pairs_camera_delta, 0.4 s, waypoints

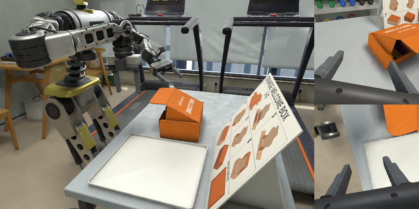R -105 -56 841, 7 93 35, 96 4 -29, 64. L 80 -128 1146, 63 65 -43, -75 37 -55, 90. Base. Camera 1219, -1 -93 -38

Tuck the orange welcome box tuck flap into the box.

R: position x=+25 y=+0 z=+31 rotation rx=-1.5 ry=+1.5 rz=-5.4 grip=-9 | L: position x=+16 y=+5 z=-20 rotation rx=+9.4 ry=+10.0 rz=+8.8 | base forward=+0 left=+0 turn_left=+0.0
